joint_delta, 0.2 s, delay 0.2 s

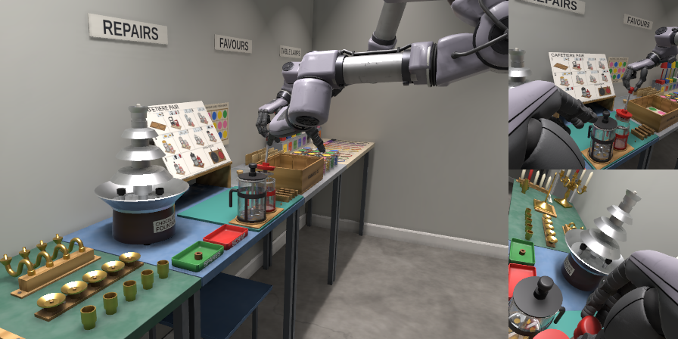R joints 12 29 76 73 -74 -66, 479 -350 298, 0 20 -98, 57 80 17, 15, tips 15 30 124, 22 60 125, 5 60 124, -12 43 56, -28 40 51. L joints -45 6 131 68 -55 -29, 200 82 362, -7 -73 -68, -92 32 -25, 96, tips 15 11 123, 25 -100 126, 5 -105 125, -16 -104 122, -39 -101 104. Torso joints 767. Base. Camera -123 1003 513, 43 -88 -23, -90 -44 1

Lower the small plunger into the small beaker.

R504497492498498498485t506541480i498476488m500481489r500500500l500499500 L500499500498499502500t500500501i500496498m500500500r500500500l500500500 B500500500
